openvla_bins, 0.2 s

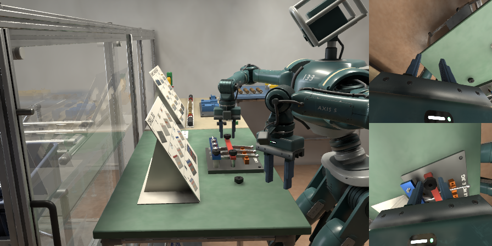R 184 52 1491, 3 97 24, 98 1 -17, 39. L 236 145 877, 4 97 24, -61 -17 77, 46. Base. Camera 493, -4 -97 -24

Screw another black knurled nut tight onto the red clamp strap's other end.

129 128 127 127 92 119 90 128 128 128 128 128 128 106 128 128 128
